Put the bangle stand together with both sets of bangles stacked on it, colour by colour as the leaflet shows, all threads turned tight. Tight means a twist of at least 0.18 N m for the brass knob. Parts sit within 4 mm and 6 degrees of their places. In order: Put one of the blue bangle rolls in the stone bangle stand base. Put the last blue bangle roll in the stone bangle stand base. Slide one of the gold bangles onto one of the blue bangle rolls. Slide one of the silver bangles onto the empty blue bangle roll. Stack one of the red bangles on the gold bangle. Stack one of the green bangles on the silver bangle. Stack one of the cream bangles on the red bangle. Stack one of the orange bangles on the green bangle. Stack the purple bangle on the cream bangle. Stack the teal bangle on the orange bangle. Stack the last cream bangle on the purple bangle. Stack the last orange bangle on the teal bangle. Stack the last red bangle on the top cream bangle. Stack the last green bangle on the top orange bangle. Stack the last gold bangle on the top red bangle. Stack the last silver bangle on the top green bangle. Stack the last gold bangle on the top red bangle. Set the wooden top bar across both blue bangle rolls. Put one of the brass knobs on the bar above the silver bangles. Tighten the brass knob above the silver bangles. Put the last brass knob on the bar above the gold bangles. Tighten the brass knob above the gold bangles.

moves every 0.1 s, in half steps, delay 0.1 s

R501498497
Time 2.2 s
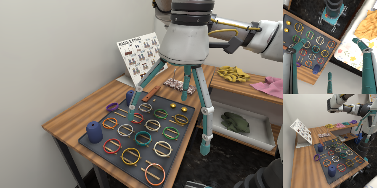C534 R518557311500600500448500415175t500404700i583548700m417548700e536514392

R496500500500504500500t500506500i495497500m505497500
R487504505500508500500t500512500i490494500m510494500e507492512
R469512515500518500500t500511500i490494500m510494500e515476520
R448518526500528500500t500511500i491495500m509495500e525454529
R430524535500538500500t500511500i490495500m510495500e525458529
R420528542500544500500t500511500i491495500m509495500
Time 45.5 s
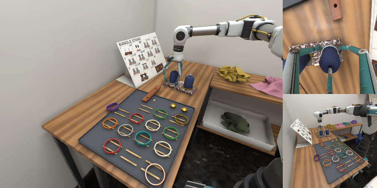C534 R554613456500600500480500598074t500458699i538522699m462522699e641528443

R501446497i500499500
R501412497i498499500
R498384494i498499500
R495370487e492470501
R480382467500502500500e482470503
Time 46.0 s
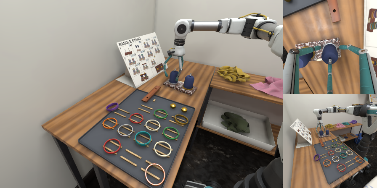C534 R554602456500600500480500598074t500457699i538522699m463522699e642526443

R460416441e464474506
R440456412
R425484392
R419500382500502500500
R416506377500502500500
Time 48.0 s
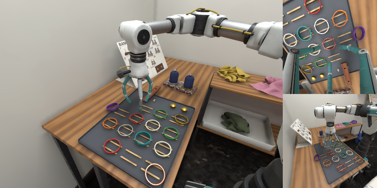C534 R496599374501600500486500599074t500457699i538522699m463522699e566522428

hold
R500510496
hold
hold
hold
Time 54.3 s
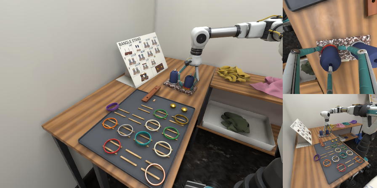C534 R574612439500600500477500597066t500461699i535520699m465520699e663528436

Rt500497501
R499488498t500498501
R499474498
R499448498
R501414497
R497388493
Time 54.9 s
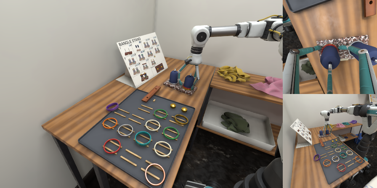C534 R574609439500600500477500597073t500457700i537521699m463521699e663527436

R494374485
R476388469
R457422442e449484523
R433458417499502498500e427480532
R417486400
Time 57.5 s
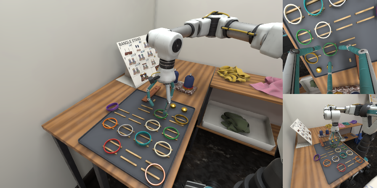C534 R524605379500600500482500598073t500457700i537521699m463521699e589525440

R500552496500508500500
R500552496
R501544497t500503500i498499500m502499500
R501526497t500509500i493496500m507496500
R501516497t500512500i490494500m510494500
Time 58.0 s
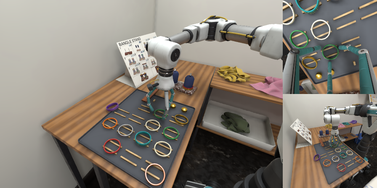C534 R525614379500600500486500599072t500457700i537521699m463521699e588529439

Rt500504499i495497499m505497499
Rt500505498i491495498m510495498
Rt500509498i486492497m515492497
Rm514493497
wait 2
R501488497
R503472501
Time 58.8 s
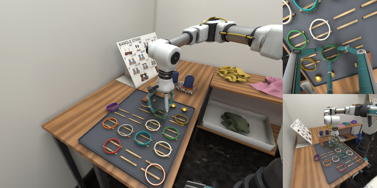C534 R525616379500600500486500599060t500465699i532518699m468518699e588531439

R508446518e525470509
R516426539
R528424568
R538434592
R546446611
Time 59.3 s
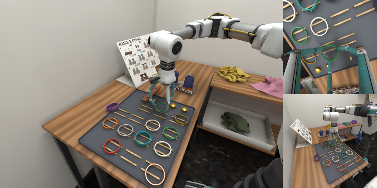C534 R526606384500600500486500599060t500465699i532518699m468518699e594525441

R547454619
R548454621
R548456621e609488507
R550456620
R549456618
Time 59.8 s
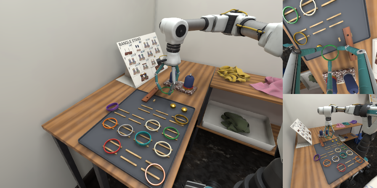C534 R536597408499600499486501599060t500465699i532518699m468518699e617523445

R550456620i486494497
R548458621
R549462623
R548468621
R549476618
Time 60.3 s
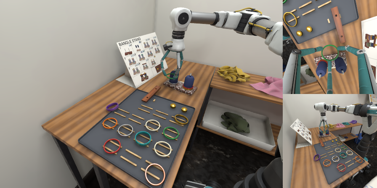C534 R545589433499600499486501599060t500465699i532518699m468518699e633522444

R545482609502502499500
R538488586
R525494561
R514496533
hold
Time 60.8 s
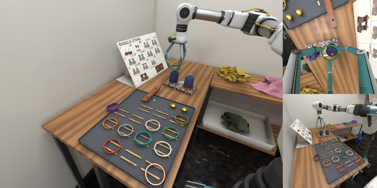C534 R553586453500600499487501599060t500465699i532518699m468518699e641522443

hold
hold
R501496497
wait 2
R501512497
R501530497
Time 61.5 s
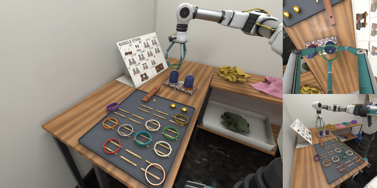C534 R554586456500600500487500599060t500465699i532518699m468518699e642522443

R501564497e506508500
R501590497
R502608499
R502608499
R502588499
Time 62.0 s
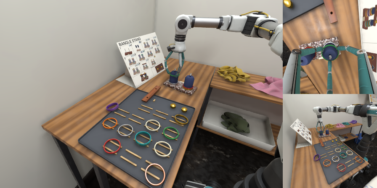C534 R554601456500600500487500599060t500465699i532518699m468518699e642524443

R501562497t500506499i489495498m511495498
R500534496t500502500i496498500m504498500
Rt500499500i501500500m499500500
Rt500499500i501501500m499501500
Rt500498500i502501500m499501500
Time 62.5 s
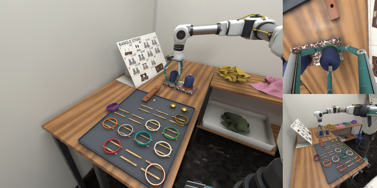C534 R554611456500600500487500599063t500464699i533519699m466519699e642527443

R499498498500502500500t500497500i502501500m498501500
Rt500495500i504502500m496502500
Rt500495500m497502500
hold
R501488497
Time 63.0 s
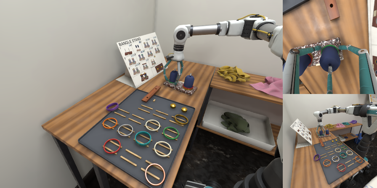C534 R554612456500600500488500599072t500458699i537521699m463521699e642527443

R501474497
R501446497
R501412497
R499386492
R495374483
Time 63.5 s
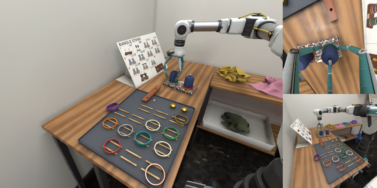C534 R554603456500600500488500599073t500457699i537521699m463521699e642526443

R485390459
R470424428e472478505
R458460398e462484507
R449486378e449486508
R445502367e437494509
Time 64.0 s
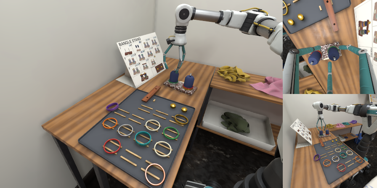C534 R549586445500600500488500599073t500457699i537521699m463521699e639522443

R444508361e430494508
R444512359e421496507
R442512360e415496505
R443514361e405496500
R443514361
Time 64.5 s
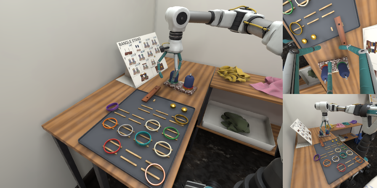C534 R538588418500600500488500599073t500457699i537521699m463521699e624520445

R443514361
R444514359
R443514361
R444514361e379498470
R444514361e375496461
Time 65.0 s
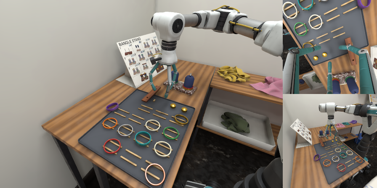C534 R526592390500600500488500599073t500457699i537521699m463521699e600519442

R444514359
R446526369
R453546385
R467558414
R483560449
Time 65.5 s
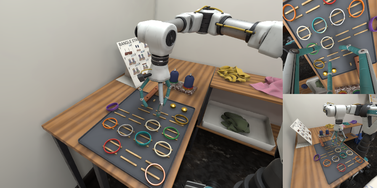C534 R515597365501600500488500599073t500457699i537521699m463521699e574520433

R492544475
hold
hold
R501502497
hold
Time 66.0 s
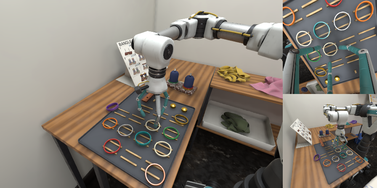C534 R514605360500600500488500599073t500457699i537521699m463521699e568524429

hold
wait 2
R501506497
R501518497
R501538497
R501552497
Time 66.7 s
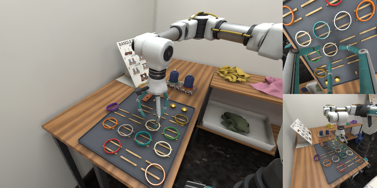C534 R514607360500600500488500599073t500457699i537521699m463521699e568525430

R499552498
R499542498t500502500i498499500m502499500
R499526498t500508500i493496500m507496500
R501514497t500512500i490494500m510494500
R501506497t500502500i497498500m503498500
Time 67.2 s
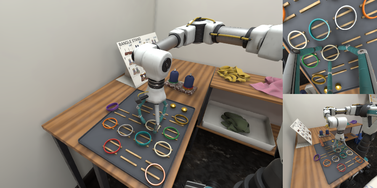C534 R513615360500600500488500599063t500463699i533519699m467519699e568530429

Rt500504499i492496498m508496498
Rt500508498i487493497m513493497
Rt500510498i486492497m514493497
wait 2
R502486499
R505470502e509478505
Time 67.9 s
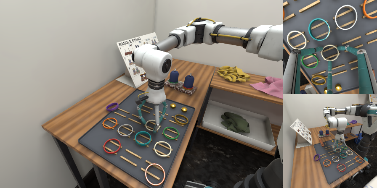C534 R513616360500600500488500599060t500465699i532518699m468518699e568530429

R517444519
R534428540500498500500
R554430567500496500500
R571442587500496500500
R581454601502496499500
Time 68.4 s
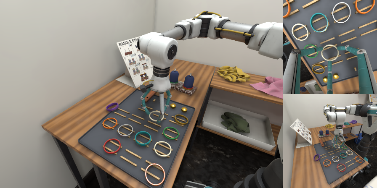C534 R519605367500600500487500599060t500465699i532518699m468518699e575524433

R586458607502496499500
R586460607502496499500
R586462609501496497500e653488534
R586462607499496498500e654488523
R586462607499496498500
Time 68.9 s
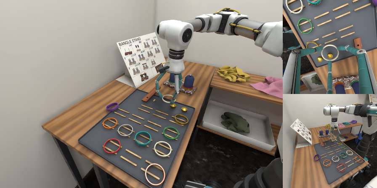C534 R536597390499600500484500599060t500465699i532518699m468518699e603522443

R587462607502496499500
R587462607502496499500i486494497
R586464607502496499500
R586464607501496497500
R586468609501496497500
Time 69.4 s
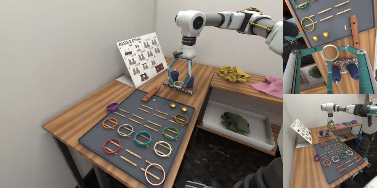C534 R553590412499600500481500598060t500465699i532519699m468518699e633521444

R586470609502496499500
R586478607502496499500
R581484601502496499500
R565490579
R547494556
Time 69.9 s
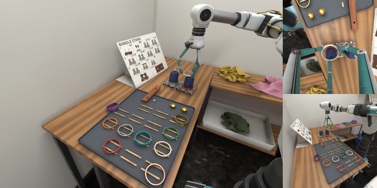C534 R570586433499600500478500598060t500465699i532519699m468518699e656524438

R527496530
hold
hold
hold
hold
hold
